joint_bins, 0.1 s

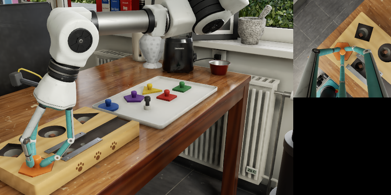R joints 51 -1 -74 72 -141 71 -35, 505 250 59, 26 25 -93, 26 -95 -18, 16, tips 0 -13 199, 13 8 199, -13 8 199. Torso joints 463. Base. Camera -46 581 430, 56 -75 -35, -80 -60 0

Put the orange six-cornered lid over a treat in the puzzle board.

128 128 128 128 128 128 128 1 128 128 128 128 128 128 128 128 128 128 128 128 128
